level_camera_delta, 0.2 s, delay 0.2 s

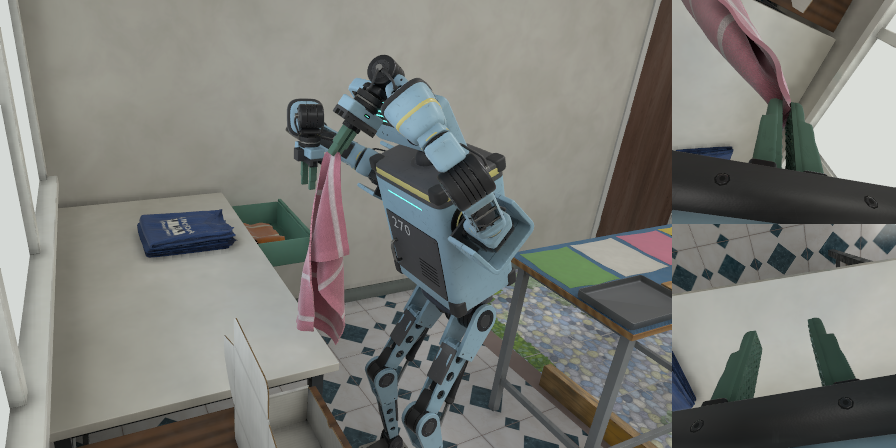R -54 564 1576, 0 100 -1, 48 -1 -88, 42. L 19 356 1222, -51 84 -17, -67 -51 -54, 5. Base. Camera 1769, 2 40 91, 100 -6 0

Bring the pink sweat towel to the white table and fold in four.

R500500500 L500500500500500500502 B495434491
